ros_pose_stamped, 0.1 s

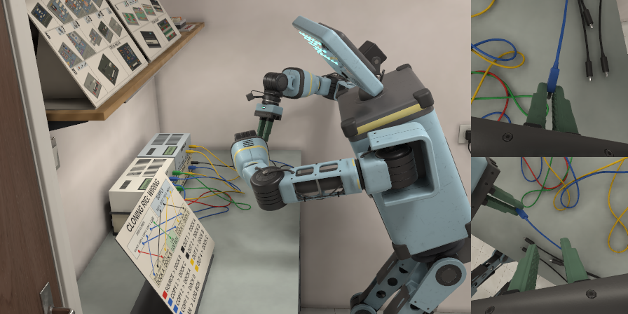R 441 -296 205, 23 37 -90, 61 -77 -16, 30. L 467 -160 92, -3 -47 -88, -93 33 -15, 9. Base. Camera 279 1609 900, 13 -92 -37, -99 -12 -5
right_pose: {position: {x: 0.4413, y: -0.2959, z: 0.2049}, orientation: {x: -0.926, y: -0.305, z: -0.170, w: 0.143}}
right_gripper: {position: 0.0298}
left_pose: {position: {x: 0.4669, y: -0.1597, z: 0.0918}, orientation: {x: 0.544, y: -0.803, z: 0.192, w: 0.150}}
left_gripper: {position: 0.0088}
base: {forward: 0.0000, left: 0.0000, turn_left: 0.000}

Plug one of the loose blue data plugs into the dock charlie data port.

right_pose: {position: {x: 0.4447, y: -0.2377, z: 0.1963}, orientation: {x: -0.931, y: -0.243, z: -0.186, w: 0.197}}
left_pose: {position: {x: 0.4728, y: -0.1410, z: 0.1049}, orientation: {x: 0.443, y: -0.841, z: 0.269, w: 0.154}}
left_gripper: {position: 0.0000}
base: {forward: 0.0002, left: -0.0001, turn_left: 0.000}
